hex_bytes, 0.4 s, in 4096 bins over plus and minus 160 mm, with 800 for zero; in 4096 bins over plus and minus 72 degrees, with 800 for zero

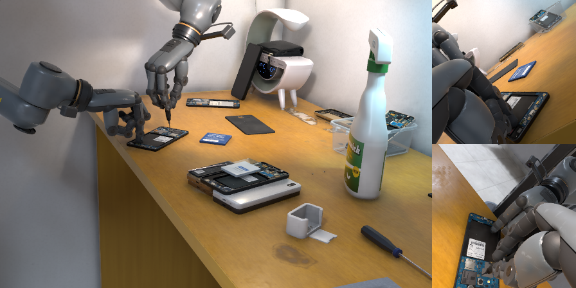R -90 305 1152, 0 100 1, -73 1 -69, 0, tips 17 38 123, 24 53 124, 6 55 124, -14 43 56. L -142 361 1089, 43 88 22, -77 48 -41, 0, tips 23 -43 81, 23 -40 120, 6 -44 75, -13 -40 67. Base. Camera 377, 1 32 95, 100 -4 0

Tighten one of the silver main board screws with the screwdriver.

80A7F68057FB7FB6E1FFF800800800800800800800800800800800800800800800800800800FFF8008008008007F0801800800800800800800800800800
